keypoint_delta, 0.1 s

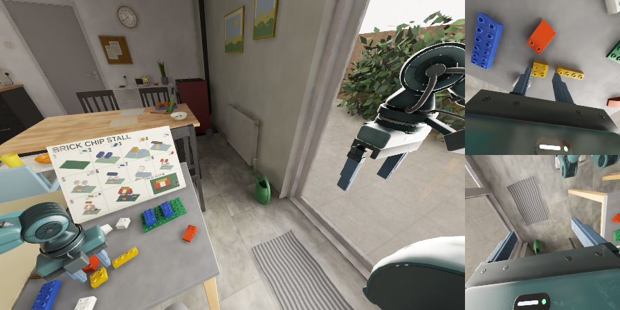R 291 224 259, 0 100 0, -95 0 -30, 110. L -377 490 190, 0 100 -1, 73 0 68, 42. Base. Camera 540, 0 54 84, 100 0 0

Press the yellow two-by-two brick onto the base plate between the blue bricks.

R500500500 L499502495499501500499501499 B500500500
